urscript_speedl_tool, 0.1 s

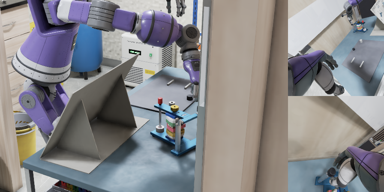R 186 639 1422, -2 100 -1, 29 0 -96, 34, tips 14 22 124, 24 71 126, 7 71 125, -10 40 66. L 139 505 2126, 0 100 0, -58 0 81, 58, tips 14 -10 124, 23 -83 126, 6 -83 125, -10 -40 66. Base. Camera 798, 0 40 92, 100 0 0

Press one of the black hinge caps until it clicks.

speedl(in_tool([0.002, -0.022, 0.024, 0.02, 0.05, 0.01]), a=5) # right
rq_move(164) # right
set_thumb([0.000, 0.000, 0.000]) # right
set_index([0.000, 0.000, 0.000]) # right
set_middle([0.000, 0.000, 0.000]) # right
set_ring([0.000, 0.000, 0.000]) # right
speedl(in_tool([0.000, 0.000, 0.000, 0.00, 0.00, 0.00]), a=5) # left
rq_move(100) # left
set_thumb([0.000, 0.000, 0.000]) # left
set_index([0.000, 0.000, 0.000]) # left
set_middle([0.000, 0.000, 0.000]) # left
set_ring([0.000, 0.000, 0.000]) # left
set_base([0.000, 0.000, 0.00])
